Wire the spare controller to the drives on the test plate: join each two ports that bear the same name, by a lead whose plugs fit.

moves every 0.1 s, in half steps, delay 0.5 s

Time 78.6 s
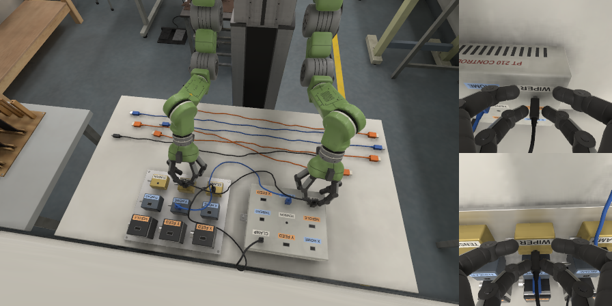C562 R456675317493587450599499485035t518474631i518526631m482513645r482487645e472645421 L559666298488586451599504483036t518526631i518474631m482484647r482516647e572638401

hold
Rm500497500r500503500
hold
hold
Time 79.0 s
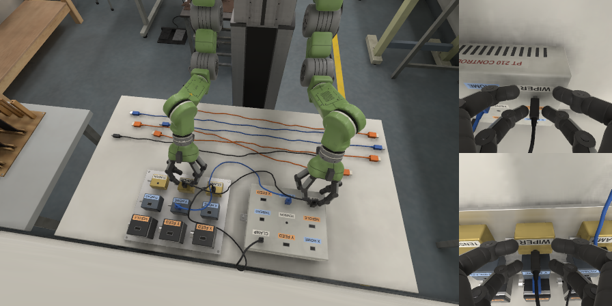C562 R456675317493587450599499485036t518474631i518526631m482525645r482475645e472645421 L559666298488586451599504483036t518526630i518474631m482484647r482516647e572638401

hold
R500492500 L500492500500498498500
R500484498 L500486498
R500482498 L499482496499498496500
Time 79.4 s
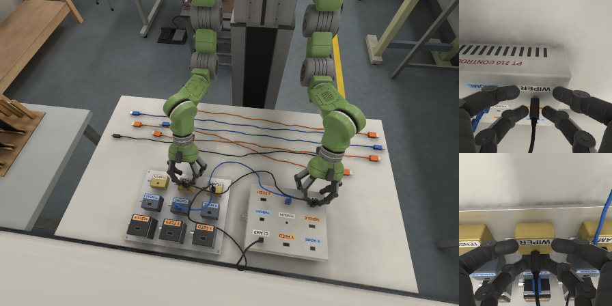C562 R456675317493587450599499485035t518475631i518526631m482517647r482483647e472645421 L559666298488586451599504483036t518526630i518474631m482484647r482516647e572638401

R500482500 L498482498501498494500
R500486500500498500500 L498486500
R498490500 L498490500
hold
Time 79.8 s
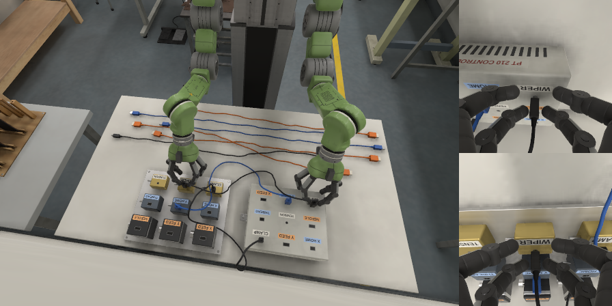C562 R456674317493587450599499485035t518474631i518526631m482517647r482483647e472645421 L559666297489586451599503484036t518526630i518474631m482484647r482516647e572638401

hold
hold
Lm500517494r500483494
L500498502
